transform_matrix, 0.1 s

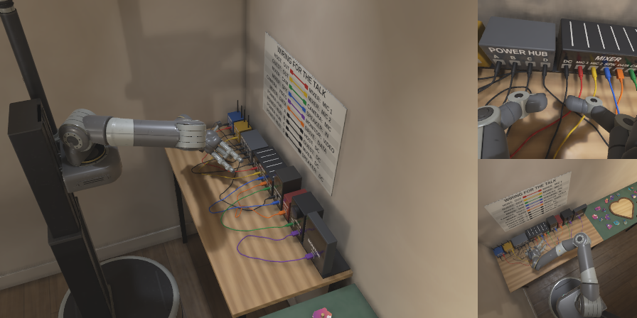R 657 145 113, 74 -8 -67, -3 -100 9, 24, tips 0 -26 158, 30 124 157, 0 21 160, -30 124 157. Base. Camera 155 -1349 1382, 26 72 -64, 94 -35 -1
matrix: 0.675 -0.033 0.737 0.657 0.041 -0.996 -0.083 0.145 0.736 0.086 -0.671 0.113; gripper: 0.024; thumb: 0.000 -0.026 0.158; index: 0.030 0.124 0.157; middle: 0.000 0.021 0.160; ring: -0.030 0.124 0.157
base: 0.000 0.000 0.000

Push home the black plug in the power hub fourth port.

matrix: 0.682 -0.038 0.730 0.686 0.025 -0.997 -0.075 0.161 0.731 0.069 -0.679 0.087; gripper: 0.019; thumb: 0.000 -0.024 0.158; index: 0.030 0.124 0.158; middle: 0.000 0.018 0.159
